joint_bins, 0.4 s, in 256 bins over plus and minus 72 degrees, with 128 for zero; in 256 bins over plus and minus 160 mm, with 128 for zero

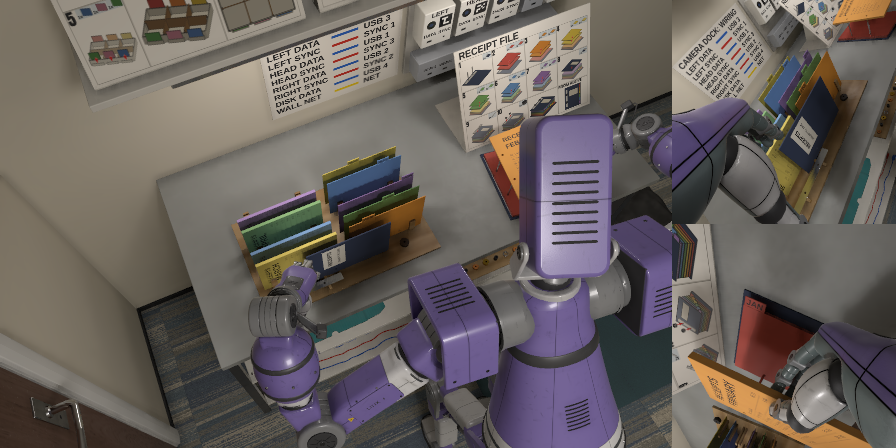R joints 86 76 -80 78 -34 60 -100, 508 -328 120, 31 95 0, 4 -1 -100, 3, tips 16 38 123, 23 56 125, 6 57 123, -10 43 56. L joints 4 56 83 126 107 -115 -14, 240 420 301, 0 0 -100, -86 51 0, 96, tips 15 12 123, 21 -106 124, 4 -106 125, -13 -107 122. Torso joints 405. Base. Camera -187 447 1432, 45 -11 -89, -30 -95 -4

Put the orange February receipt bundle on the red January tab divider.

125 126 128 125 130 127 124 0 128 128 128 128 128 128 128 128 128 128 128 128 128 128 128 128 128 128 128 255 128 128 128 128 128 128 128 128 128 128 128 128 128 128 128 128
